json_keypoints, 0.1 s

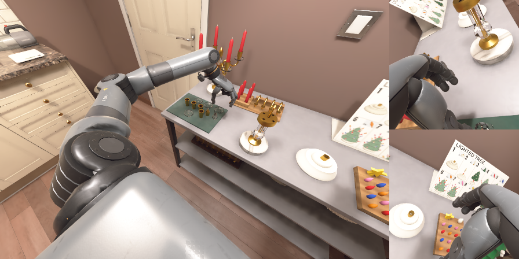R 491 -257 329, 1 1 -100, 97 -26 0, 96, tips 17 -13 122, 29 106 123, 6 107 125, -18 107 121. L 612 258 128, -3 -4 -100, -43 90 -2, 69, tips 17 -4 123, 27 -90 124, 6 -90 125, -13 -40 66. Base. Head 38 50. Camera 111 47 542, 51 39 -77, 61 -79 0
{"right": {"points": [489.7, -257.8, 448.5, 434.5, -241.7, 328.3, 546.5, -271.9, 328.8], "thumb": [16.9, -12.7, 121.9], "index": [29.1, 106.0, 123.5], "middle": [5.6, 107.0, 124.6], "ring": [-18.0, 106.8, 121.1]}, "left": {"points": [615.2, 262.8, 248.4, 592.9, 298.6, 127.5, 631.5, 218.0, 129.5], "thumb": [17.2, -3.7, 123.2], "index": [27.5, -89.6, 124.4], "middle": [5.6, -89.6, 124.7], "ring": [-13.1, -40.1, 66.2]}, "base": [0.0, 0.0, 0.000], "head": [0.659, 0.873]}

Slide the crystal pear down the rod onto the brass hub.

{"right": {"points": [490.2, -258.1, 448.2, 435.0, -242.0, 328.0, 547.0, -272.2, 328.5]}, "left": {"points": [611.0, 289.3, 224.8, 592.6, 327.9, 104.1, 628.0, 246.0, 105.5], "thumb": [17.1, -3.0, 123.4], "index": [27.5, -90.1, 124.4], "middle": [5.6, -90.0, 124.6], "ring": [-13.4, -39.9, 65.5]}}
